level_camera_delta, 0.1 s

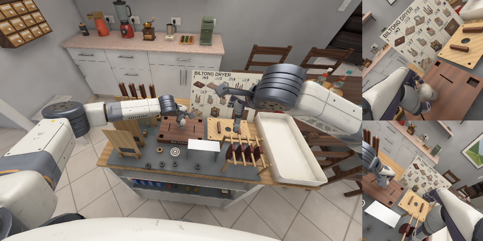R 185 355 323, 0 100 0, 11 0 99, 96, tips 15 -12 123, 21 106 124, 4 106 125, -13 107 122, -28 104 102. L 3 573 483, 0 100 -1, -44 -1 -90, 31, tips 15 -15 125, 15 -79 126, 6 -44 74, -10 -39 65, -22 -39 59. Base. Head 6 50. Camera 692, 0 76 65, 100 0 0

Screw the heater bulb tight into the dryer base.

R501500500t500500500i500500500m500500500r500500500l500500500 L501500500501441501501t500500500i500500500m500500499r500499501l500500500 B500500500
